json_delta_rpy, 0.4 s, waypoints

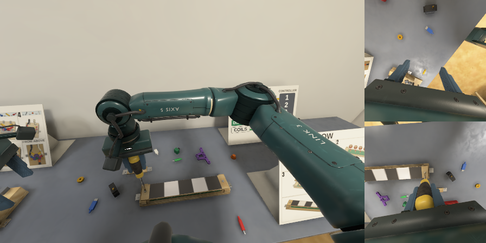R 366 95 190, 2 1 -100, -17 99 0, 29. L 331 378 212, 0 1 -100, -96 -29 0, 76. Base. Head -8 34. Camera 117 -12 518, 82 -11 -56, -14 -99 0

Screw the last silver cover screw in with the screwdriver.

{"right": {"position": {"x": 0.1, "y": 0.3, "z": -6.3}, "rotation": {"roll": 0.1, "pitch": 0.1, "yaw": -11.3}, "grip": 0.00}, "left": {"position": {"x": 0.0, "y": 0.0, "z": -0.1}}, "head": {"pan": 0.0, "tilt": -0.1}}
